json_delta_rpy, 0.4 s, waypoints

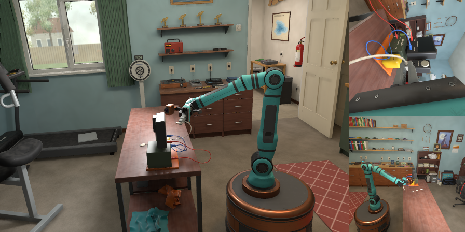R 611 41 163, 47 86 -19, -2 23 97, 8. Base. Camera 769 1656 734, -7 -95 -31, -99 9 -5

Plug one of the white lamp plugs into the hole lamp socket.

{"arm": {"position": {"x": 41.4, "y": 77.1, "z": 5.5}, "rotation": {"roll": 12.8, "pitch": 0.8, "yaw": -7.8}, "grip": 0.00}}
